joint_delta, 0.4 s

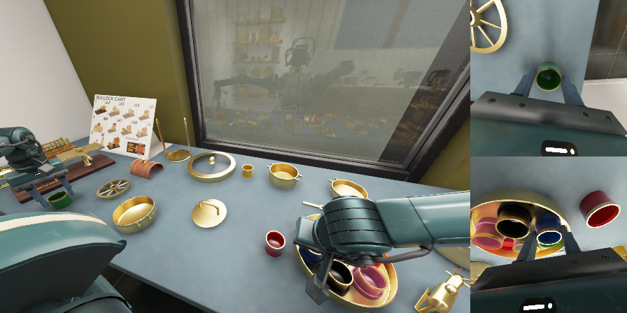R joints 121 14 -118 125 -101 62 -73, 381 -21 42, 40 4 -92, -9 100 1, 45. L joints 74 114 -83 71 -81 85 -138, 156 735 35, 0 -1 -100, -99 11 0, 52. Torso joints 263. Base. Camera 108 43 415, 75 41 -51, 48 -88 0

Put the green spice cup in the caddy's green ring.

R502501501500503501497515 L499501505501499504500483 B500500500
